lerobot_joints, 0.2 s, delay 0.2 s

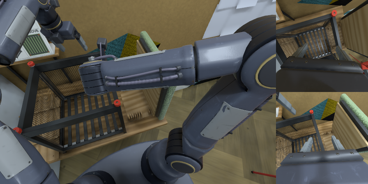R joints -46 12 6 114 -67 68 96, 425 -64 511, 73 -22 -65, -29 -96 0, 66. L joints -9 46 34 44 -37 90 4, 610 54 525, 19 -19 -96, -44 -90 9, 100. Torso joints 577. Base. Camera 40 -28 881, 53 -22 -82, -38 -92 0
{"right_j1.pos": -46.2, "right_j2.pos": 11.8, "right_j3.pos": 6.5, "right_j4.pos": 113.9, "right_j5.pos": -67.5, "right_j6.pos": 67.7, "right_j7.pos": 96.4, "right_grip.pos": 60, "left_j1.pos": -9.4, "left_j2.pos": 46.5, "left_j3.pos": 33.9, "left_j4.pos": 43.8, "left_j5.pos": -37.3, "left_j6.pos": 89.9, "left_j7.pos": 4.5, "left_grip.pos": 91, "t1.pos": 577.5, "forward.pos": 0.0, "left.pos": 0.0, "turn_left.pos": 0.0}

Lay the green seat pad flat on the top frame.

{"right_j1.pos": -46.2, "right_j2.pos": 11.8, "right_j3.pos": 6.5, "right_j4.pos": 113.9, "right_j5.pos": -67.5, "right_j6.pos": 67.7, "right_j7.pos": 96.4, "right_grip.pos": 60, "left_j1.pos": -22.9, "left_j2.pos": 54.1, "left_j3.pos": 29.0, "left_j4.pos": 36.6, "left_j5.pos": -40.9, "left_j6.pos": 90.6, "left_j7.pos": 16.9, "left_grip.pos": 91, "t1.pos": 577.5, "forward.pos": 0.0, "left.pos": 0.0, "turn_left.pos": 0.0}
